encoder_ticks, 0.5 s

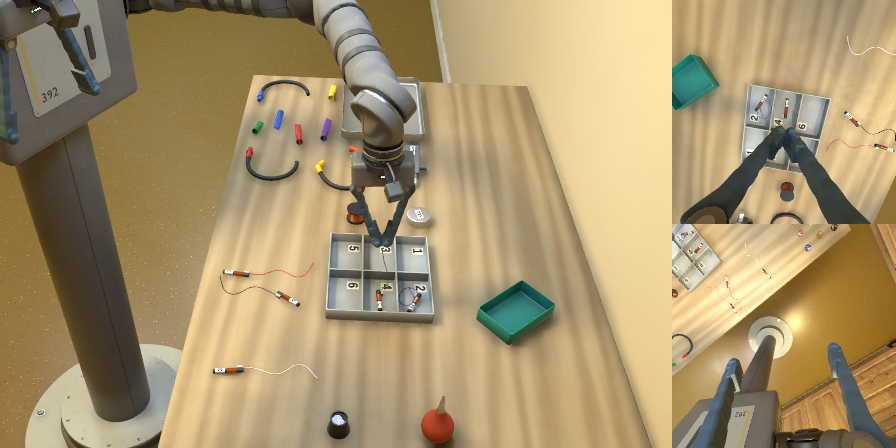R joints 129 52 -83 119 -103 141 -160, 330 -220 457, 0 0 -100, 1 -100 0, 124. L joints 94 18 -102 65 -113 94 -44, 671 108 147, 8 -2 -100, -88 -47 -6, 0. Camera 1040 -730 944, -37 67 -64, 86 50 3
3519,2642,1102,3398,877,3649,232,124,3119,2255,891,2782,767,3115,1546,0

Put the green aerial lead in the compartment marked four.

3519,2642,1102,3398,877,3649,232,124,3071,2227,890,2808,742,3071,1625,0
